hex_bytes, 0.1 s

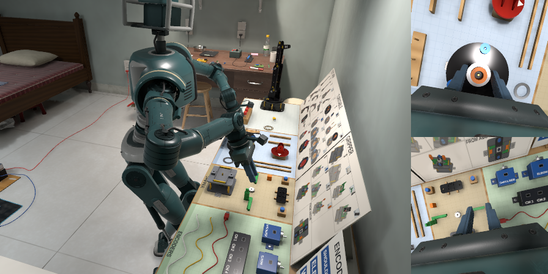R 173 612 828, 40 91 -13, -30 -1 -96, 27. L 192 701 1280, 38 92 -11, -28 0 -96, 51. Base. Camera 1547, 1 49 87, 100 -2 0

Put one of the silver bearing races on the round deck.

800800800800800800C218007FF8077FB80280DA13800800800
